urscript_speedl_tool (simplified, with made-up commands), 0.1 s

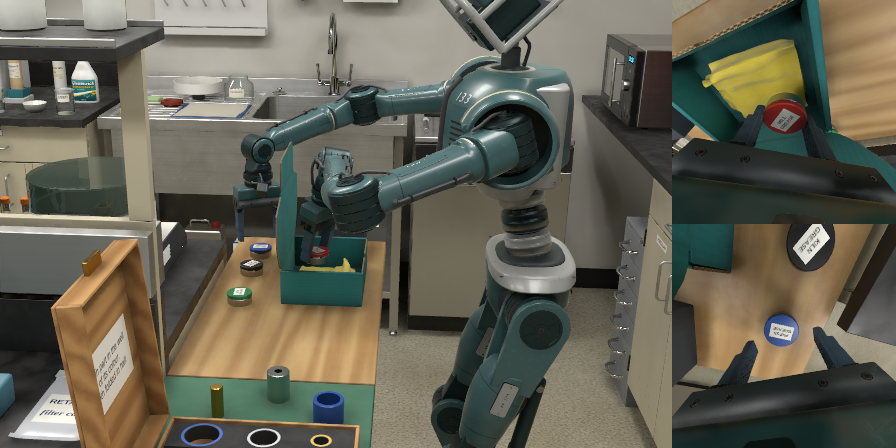R -180 704 1960, -1 100 -1, -91 -1 -41, 78. L -41 662 1730, -20 97 14, -59 0 -80, 52. Base. Camera 760, 0 33 94, 100 -1 0

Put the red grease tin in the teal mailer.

right: speedl(in_tool([0.000, 0.000, 0.000, 0.00, 0.00, 0.00]), a=5)
right: rq_move(73)
left: speedl(in_tool([-0.010, -0.011, 0.135, 0.02, -0.02, -0.01]), a=5)
left: rq_move(162)
set_base([0.000, 0.000, 0.00])
